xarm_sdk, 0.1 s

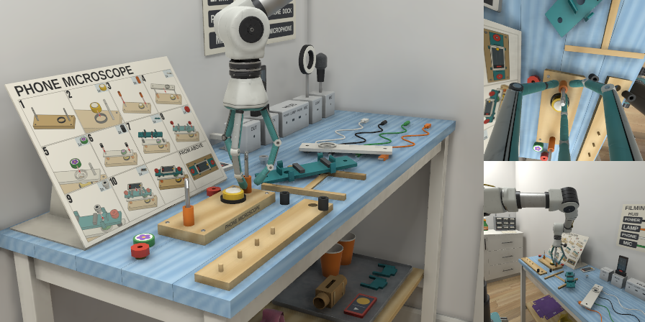R 543 -117 45, 0 0 -100, -94 34 0, 25, tips 0 -20 199, 16 9 199, -16 9 199. Base. Camera -41 847 412, 50 -82 -28, -85 -52 -3
arm.set_servo_cartesian([542.9, -117.4, 45.4, -179.8, 0.1, -110.0])
arm.set_gripper_position(123)
arm.move_thumb(0.0, -20.0, 198.5)
arm.move_index(15.8, 9.2, 198.8)
arm.move_middle(-16.5, 9.1, 199.0)
base.move(0.0, 0.0, 0.0)

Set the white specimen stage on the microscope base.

arm.set_servo_cartesian([543.0, -117.9, 45.2, -179.8, 0.1, -110.0])
arm.set_gripper_position(147)
arm.move_thumb(0.0, -20.4, 199.0)
arm.move_index(18.9, 10.5, 199.6)
arm.move_middle(-18.9, 10.9, 199.1)
base.move(0.1, 0.0, 0.0)
